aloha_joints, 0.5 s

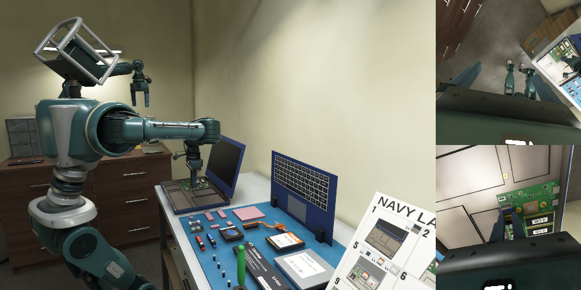R joints 86 36 -105 96 -95 73 -90, 468 -156 42, 0 0 -100, 49 87 0, 16. L joints 141 37 -124 80 -52 99 -146, 472 250 406, 0 0 -100, 0 -100 0, 110. Torso joints 406. Base. Camera -380 -999 490, 76 62 -21, 63 -78 -1
[2.470, 0.645, -2.156, 1.402, -0.908, 1.724, -2.543, 1.00, 1.506, 0.633, -1.837, 1.672, -1.656, 1.270, -1.567, 0.14, 0.406, 0.000, 0.000, 0.000]

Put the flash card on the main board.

[2.469, 0.645, -2.156, 1.402, -0.908, 1.724, -2.543, 1.00, 1.500, 0.634, -1.840, 1.673, -1.663, 1.262, -1.570, 0.00, 0.406, 0.000, 0.000, 0.000]
